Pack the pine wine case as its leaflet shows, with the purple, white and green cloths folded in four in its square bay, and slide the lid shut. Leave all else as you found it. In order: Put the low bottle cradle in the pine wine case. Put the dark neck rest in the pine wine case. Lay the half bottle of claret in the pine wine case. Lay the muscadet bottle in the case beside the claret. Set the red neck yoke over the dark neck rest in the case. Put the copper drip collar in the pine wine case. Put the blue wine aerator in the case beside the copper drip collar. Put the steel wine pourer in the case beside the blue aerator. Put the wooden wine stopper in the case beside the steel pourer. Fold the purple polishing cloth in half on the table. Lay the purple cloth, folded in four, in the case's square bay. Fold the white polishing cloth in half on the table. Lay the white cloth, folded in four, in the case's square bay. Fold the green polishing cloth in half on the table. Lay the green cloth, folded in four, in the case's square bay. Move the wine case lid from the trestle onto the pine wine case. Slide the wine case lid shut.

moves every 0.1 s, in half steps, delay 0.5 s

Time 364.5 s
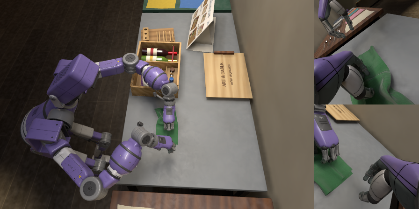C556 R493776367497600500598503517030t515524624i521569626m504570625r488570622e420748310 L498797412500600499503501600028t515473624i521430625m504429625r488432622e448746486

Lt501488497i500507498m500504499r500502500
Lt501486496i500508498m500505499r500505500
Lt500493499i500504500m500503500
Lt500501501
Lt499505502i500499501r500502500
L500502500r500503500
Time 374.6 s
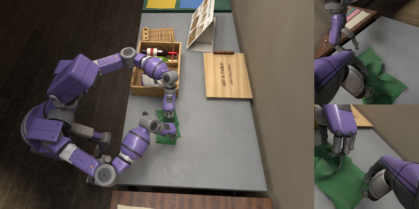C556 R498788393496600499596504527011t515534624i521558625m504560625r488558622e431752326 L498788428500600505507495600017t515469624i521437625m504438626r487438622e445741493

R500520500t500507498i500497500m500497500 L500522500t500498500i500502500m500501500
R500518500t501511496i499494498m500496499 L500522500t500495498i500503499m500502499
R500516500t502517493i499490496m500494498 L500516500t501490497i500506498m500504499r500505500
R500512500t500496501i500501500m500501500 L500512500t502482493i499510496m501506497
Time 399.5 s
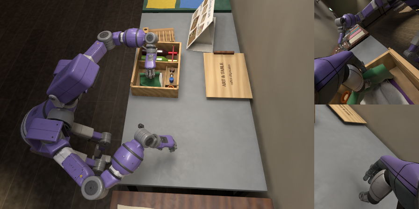C556 R494780369497600499596503527030t515524624i521569626m504569625r487569622e420749311 L472774488499599483507517598000t516456622i522441625m504442624r487444621e407741532

L502518528503500501500
L503520529504500499500
L504520528504500499500
L503520527506500501500
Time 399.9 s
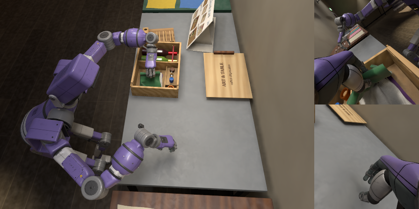C556 R494780369497600499596503527030t515524624i521569626m504569625r487569622e420749311 L473777492499599483507517598000t516456622i522441625m504442624r487444621e407742532

L502520525507500500500
L502520525509500499500
L502518525507500500500
L502514518504500499500
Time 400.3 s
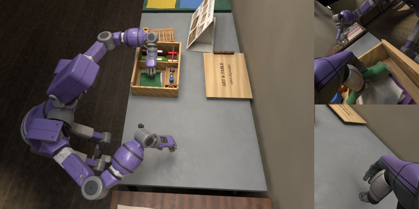C556 R494780369497600499596503527030t515524624i521569626m504569625r487569622e420749311 L473781498499599485507515599000t516456622i522441625m504442624r487444621e407742532

L502510513504500499500
L501508509504500499500
L501504504
hold
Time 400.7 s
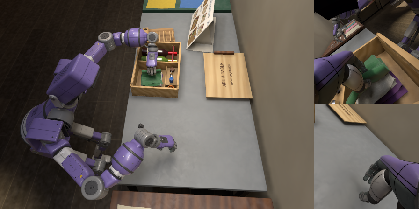C556 R494780369497600499596503527030t515524624i521569626m504569625r487569622e420749311 L474785504499600491507509599000t516456622i522441625m504442624r487444621e408743532

hold
L500500500
hold
L501500502502500499500
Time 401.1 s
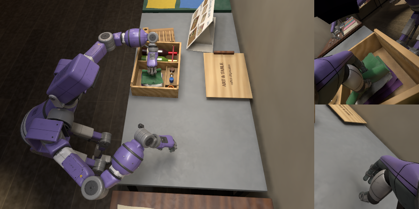C556 R494780369497600499596503527030t515524624i521569626m504569625r487569622e420749311 L474787506500600493507507600000t516456622i522441625m504442624r487444621e408743532

L499500503504500499500t501486494i499511497
L499502503509500499500t500492497i499507498m501501500r500499501
L501502504512500499500t499503500i499502499m500499500r500496501
L502502506512500499500t499516502i500492500m500492501r500489500
L501502504512500499500t499511502i500497501m500497501r500495500
L501502502510500501500t500514501i500492501m500493501r500493500
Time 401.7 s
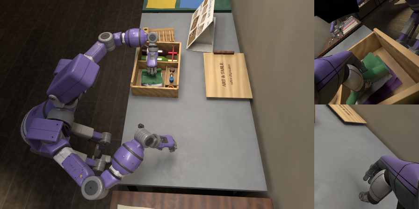C556 R494780369497600499596503527030t515524624i521569626m504569625r487569622e420749311 L474787507500600495507505600000t516456622i522441625m504442624r487444621e407743532

L501502502507500500500t500509500i500493500m500494500r500494500
Lt500507500i500494500m500494500
hold
hold
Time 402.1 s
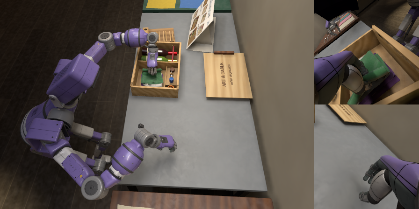C556 R494780369497600499596503527030t515524624i521569626m504569625r487569622e420749311 L474788508501600504507496600015t515467624i521437625m504437625r487436622e407743532

hold
L501494504503500501500t500501500i500499500m500499500r500499500
L500488507506500498500t500502500i500498500m500498500r500498500
L501478509506500498500m500498500
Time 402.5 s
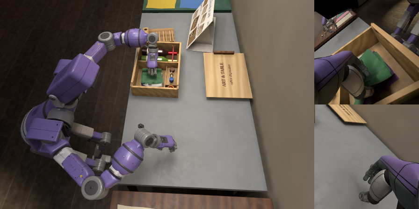C556 R494780369497600499596503527030t515524624i521569626m504569625r487569622e420749311 L475788508501600507507493600030t515476624i521431625m504431625r487431622e408743532

L501468512507500500500
L502458511507500500500
L502448511e508478497
L504446509
L507444510
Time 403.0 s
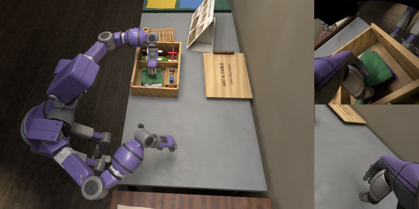C556 R494780369497600499596503527030t515524624i521569626m504569625r487569622e420749311 L475785510501599510507490599033t515477624i521429625m504429625r487429622e408742532

L508446512
L508448512
L508454509
L507462507503500501500
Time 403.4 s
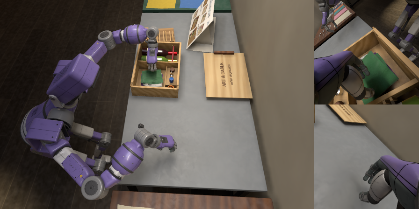C556 R494780369497600499596503527030t515524624i521569626m504569625r487569622e420749311 L475775512501599513507487599034t515478624i521429625m504429625r487429622e409738531

L504470507
L503480505
L502490503
hold
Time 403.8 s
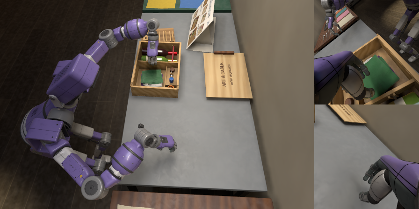C556 R494780369497600499596503527030t515524624i521569626m504569625r487569622e420749311 L477765514501599513507487599034t515478624i521429625m504429625r487429622e413735528

hold
hold
Lt500504501i500495501m500498501r500501500
Lt500514502i501483502m500489502r501513493
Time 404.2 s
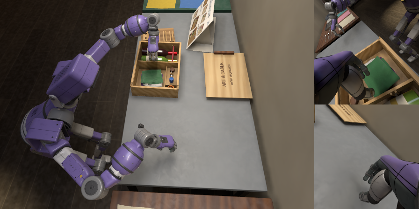C556 R494780369497600499596503527030t515524624i521569626m504569625r487569622e420749311 L478759516501599514507486599034t515478624i521429625m504429625r487429622e415733527

Lt500526501i502474501m501477502r502527477
Lt501529498i502474498m502470499r503529457
Lt501522497i502481497m502475498r502517453
Lr501505469
Lr500501489
Lr500500496
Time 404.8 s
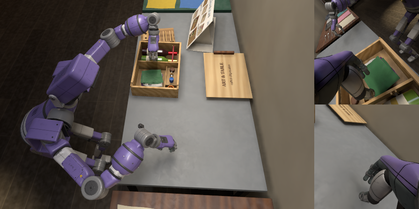C556 R494780369497600499596503527030t515524624i521569626m504569625r487569622e420749311 L478759516501599514507486599060t514491626i522413628m504418627r488443614e415733527

hold
hold
R495498496500496500500 L501500497500496500500t500498501i500501501m500502500
R489494491501494497500 L504498495497490499500
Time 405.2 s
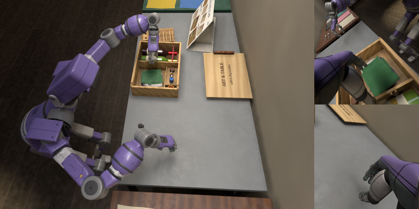C556 R494780369497600499596503527030t515524624i521569626m504569625r487569622e420749311 L478759516501599514507486599096t515512623i524395624m506394625r490460569e415733527

R482490483502492496500 L506498491497486499500
R474488479504490495500 L507498488497482499500t500498501i500502501m500502500
R469486475504486495500 L509498484496476498500t500495501i500501500m500502500
R466482470506484494500 L509496482496472498500t500491502i500503501m500505500r500500498
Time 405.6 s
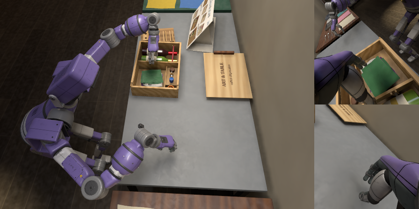C556 R494780369497600499596503528030t515524624i521569626m504569625r487569622e420749311 L478759516501599514506486599096t516512623i524394624m506394625r490460566e415733527

R465480468504482492500 L511496481496470498500t499499500i500501500m500501500r500499500
R462480468504482492500 L511498481496470498500t499494501i500503501m500504500r500500499
R462482468506484494500 L511498483496470498500t500501499i500500499r500500501
R463482467506484494500 L511498483496470498500t500498500i500499499m500504500
